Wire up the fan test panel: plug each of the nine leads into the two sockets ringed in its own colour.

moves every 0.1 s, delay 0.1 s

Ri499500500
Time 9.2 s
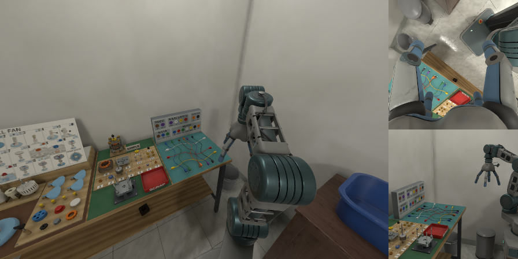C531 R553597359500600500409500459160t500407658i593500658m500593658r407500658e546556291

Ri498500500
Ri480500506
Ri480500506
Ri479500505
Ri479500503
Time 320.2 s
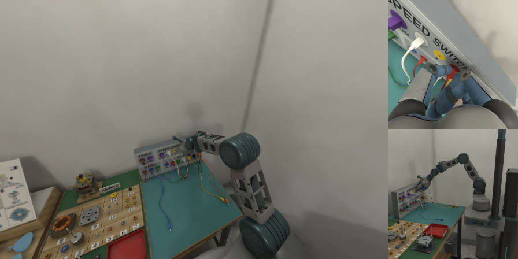C531 R484643422470571564591500542010t500482659i477500594m500511657r517500622e538566325

Rt500495499m500506500
Rt500502501m500502500
hold
Rt500504501m500499500
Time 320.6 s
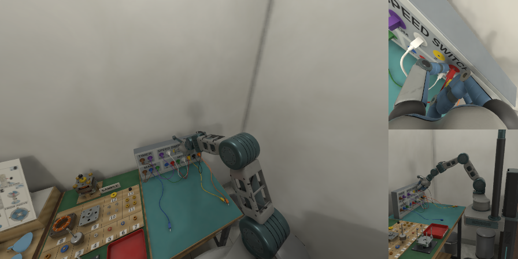C531 R484643422470571564591500541026t500474657i477500594m500519657r517500622e538566325

hold
hold
hold
R500501497
R501502494
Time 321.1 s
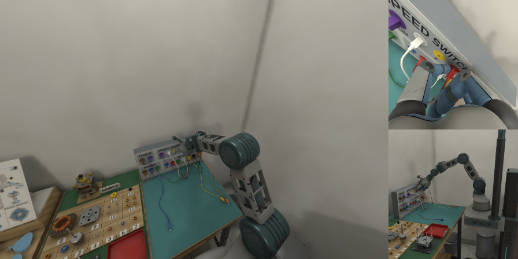C531 R484643422471571564591500541021t500478658i477500594m500518657r517500622e538566325

R502503490500499500500
R503503488
R503503490e505502493
R502502493
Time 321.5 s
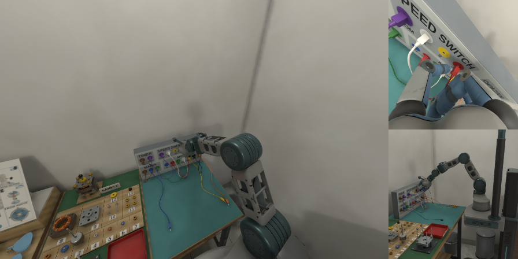C531 R485645419470571564591500542021t500478658i477500594m500518657r517500622e539565323

R501501496
hold
hold
hold
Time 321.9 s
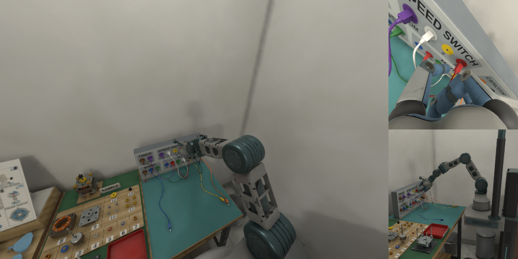C531 R485645417470571564591500542021t500478658i477500594m500518657r517500622e540566321

Rt500510500m500492500
Rt500514499m500490499
Rm500489498
hold
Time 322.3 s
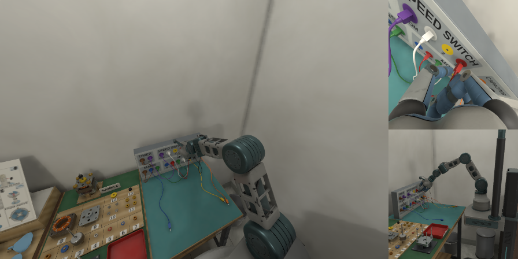C531 R485645417470571564591500542004t500488657i477500594m500511657r517500622e540566321

Rt500504499m500492497
Rt500506498m500488494
Rt500508497m500485491
Rt500510495m500483490
R500500500t500511494
Rt500511492m500483489
hold
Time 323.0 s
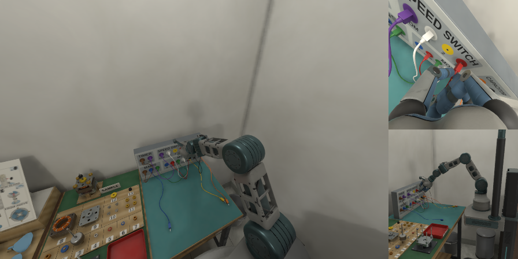C531 R485645417470571564591500542000t500491658i477500594m500510657r517500622e540566321

hold
hold
R499499502
R497498505
R496498508
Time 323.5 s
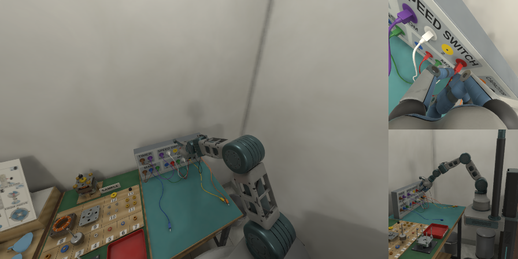C531 R485645417470571564591500542000t500490657i477500594m500509656r517500622e540566322

R495498510t500503500m500496498
R495498512t500504500m500493497
R494499512t500506500m500490495
R494498511501499500500t500509498m500486493
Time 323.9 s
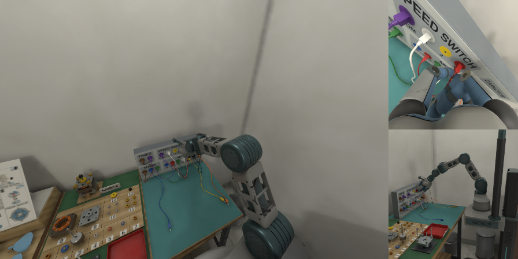C531 R484645419470571563591500542001t500489658i477500594m500509656r517500622e538567324

R494498513t500510496m500485492
R494498513t500511493m500484491
R494498513
hold
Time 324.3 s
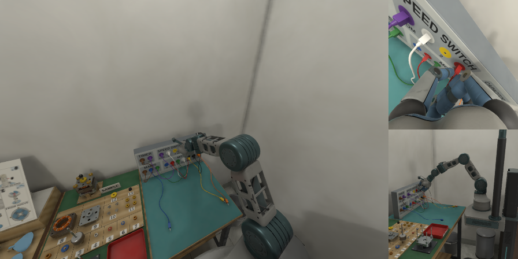C531 R484645420470572562590500543000t500491658i477500594m500510657r517500622e538567326

hold
Rt500489500m500508500
Rt500489499
Rt500489498m500508500
Rt500488499m500508500
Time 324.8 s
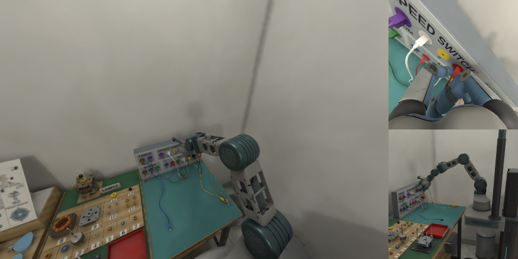C531 R483644422470571564590500543012t500483657i477500594m500515657r517500622e537567326

Rt500495501m500505501
Rt500499502m500503501
Rt500503502m500498501
hold
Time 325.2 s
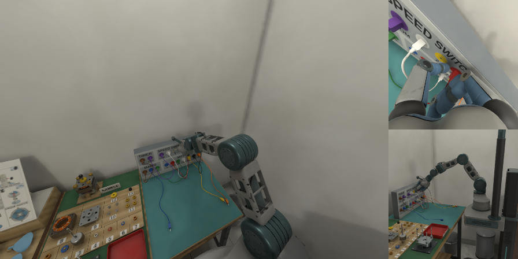C531 R483645423470571564590500543027t500475657i477500594m500521657r517500622e537568326

Rt500504500
Rt500502500
Rt500501500m500499500
Rt500499500
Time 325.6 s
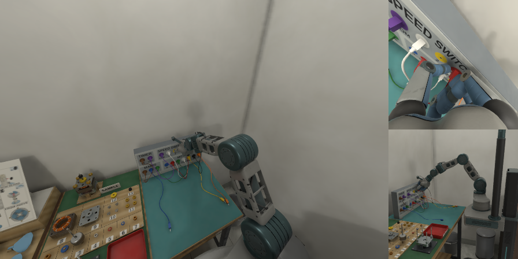C531 R483645423470571564590500543020t500479658i477500594m500518658r517500622e537568326

hold
R501498499
R501494498
R502489495500499500500
R502485491499497500500
R502484487497492499500
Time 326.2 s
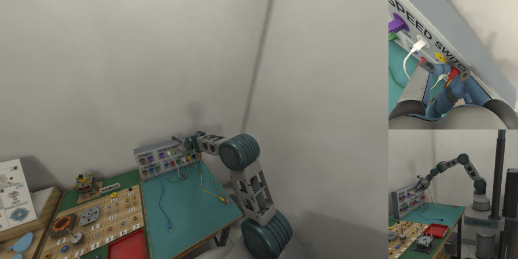C531 R483642422469571564590500543021t500478658i477500594m500518658r517500622e538567325

R501485484496487497500
R500489482494481496500
R497494480493475495500
R496497478493472494500
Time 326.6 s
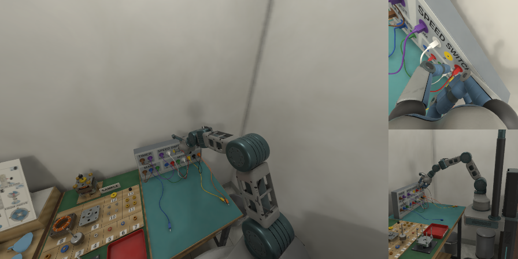C531 R483637415462575554581500558021t500478658i477500594m500518657r517500622e543564322

R495499478493471493500
R494500477494470493500
R494500478496470494500
R493500477497470495500
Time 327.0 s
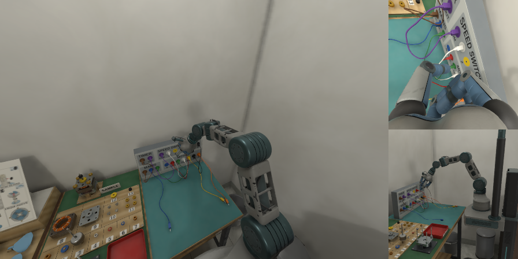C531 R481636405452583529552499586021t500478658i477500594m500518657r517500622e546565326

R493501476498470496500
R493501476499469497500
R494501476499469499500e495513522
R493501476499469500500
